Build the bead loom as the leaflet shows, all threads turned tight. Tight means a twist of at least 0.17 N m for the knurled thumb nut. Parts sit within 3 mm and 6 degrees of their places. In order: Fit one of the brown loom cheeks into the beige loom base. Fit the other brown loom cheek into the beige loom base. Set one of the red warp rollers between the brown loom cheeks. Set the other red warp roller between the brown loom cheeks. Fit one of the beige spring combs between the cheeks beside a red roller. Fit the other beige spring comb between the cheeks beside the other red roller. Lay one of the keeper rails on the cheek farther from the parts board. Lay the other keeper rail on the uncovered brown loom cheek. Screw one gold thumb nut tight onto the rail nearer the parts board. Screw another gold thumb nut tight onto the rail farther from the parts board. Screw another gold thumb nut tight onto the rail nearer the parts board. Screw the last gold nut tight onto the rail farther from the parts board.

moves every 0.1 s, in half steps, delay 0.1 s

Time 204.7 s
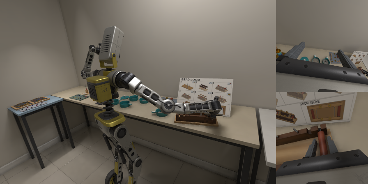C518 R619634487527566570593500464035e532593451 L428518636572543555566482427110e354557618

R494416501
R480416508500500500505e484498470
R458432518500502500500e468514465
R431458529500504500500e448530457
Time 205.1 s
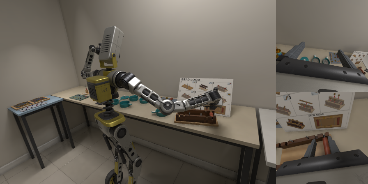C518 R616619488528566569593500463040e531592446 L428518636572543555566482427110e354557618

R407480536502504500500e429540457
R393494545502506500500e421546466
R390498549502506500500e421546476
R396502558500506502500e435540489
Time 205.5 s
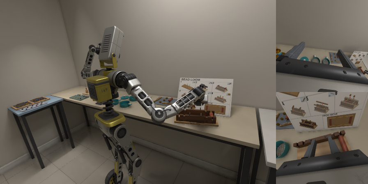C518 R596614496531566568591499459040e516600437 L428518636572543555566482427110e354557618

R409502573500506502500
R425500589502506500500
R436500601502506500500
R443500609500506500500e510526543
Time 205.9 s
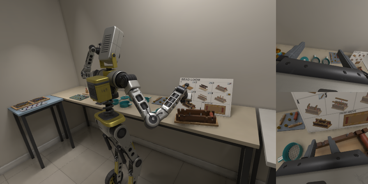C518 R575615516534567566589500454040e506608438 L427518636572543555566482427110e354557619

R447500612500504500500e517530557
R448500612500504500500e519530567
R448500612500506500500e517530579
R451500610502506500500e513530588
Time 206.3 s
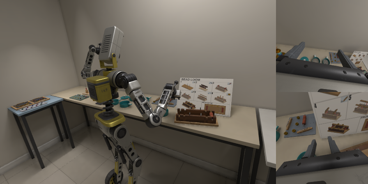C518 R564615540537567564587499450040e510614452 L428518636572543555566482427110e354557619

R455504609502506500500e507526595
R469512610500506500500
R486520609500506500500
R506532609500506500500
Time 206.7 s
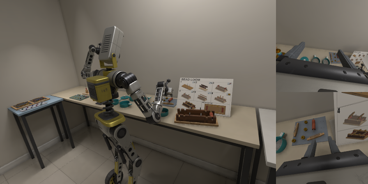C518 R557617564540567563584500446040e511619473 L428518636572543555566482427110e354557619

R523542609500506500500e525486577
R531548608500506500500e560460557
R538550606500506500500e573444554
R537544589500506500500e558446555
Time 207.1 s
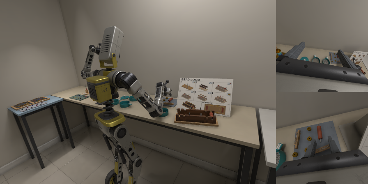C518 R562626589543567561582499443040e521612489 L428518636572543555566482427110e354557618

R529534567500506500500e535460550
R518522542e517476534
R509510516
R504504501
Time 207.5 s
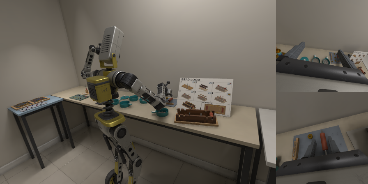C518 R566631599545567559580499440040e525606497 L428518636572543555566482427110e354557619

hold
R502502498
R507510504
R514526513502498502500
